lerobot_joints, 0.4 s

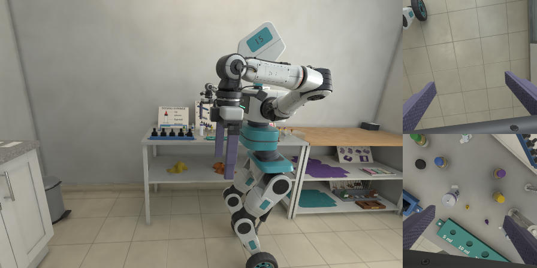R joints 83 105 -70 115 -83 101 72, 284 -507 162, 1 0 -100, -87 -50 -1, 126. L joints -12 115 10 72 114 -94 -12, 386 600 244, 0 0 -100, 0 100 0, 128. Torso joints 321. Base. Camera 506 1082 469, -11 -96 -28, -99 10 4
{"right_j1.pos": 83.5, "right_j2.pos": 104.7, "right_j3.pos": -70.4, "right_j4.pos": 115.0, "right_j5.pos": -82.8, "right_j6.pos": 100.9, "right_j7.pos": 71.6, "right_grip.pos": 99, "left_j1.pos": -12.2, "left_j2.pos": 114.7, "left_j3.pos": 10.3, "left_j4.pos": 72.4, "left_j5.pos": 114.0, "left_j6.pos": -94.4, "left_j7.pos": -11.7, "left_grip.pos": 100, "t1.pos": 321.1, "forward.pos": 0.0, "left.pos": 0.0, "turn_left.pos": 0.0}

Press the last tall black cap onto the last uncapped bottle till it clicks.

{"right_j1.pos": 84.6, "right_j2.pos": 119.7, "right_j3.pos": -73.0, "right_j4.pos": 112.4, "right_j5.pos": -82.8, "right_j6.pos": 100.3, "right_j7.pos": 30.6, "right_grip.pos": 99, "left_j1.pos": -12.2, "left_j2.pos": 114.8, "left_j3.pos": 10.3, "left_j4.pos": 72.4, "left_j5.pos": 114.0, "left_j6.pos": -94.5, "left_j7.pos": -11.7, "left_grip.pos": 100, "t1.pos": 320.9, "forward.pos": 0.1, "left.pos": 0.0, "turn_left.pos": 0.0}
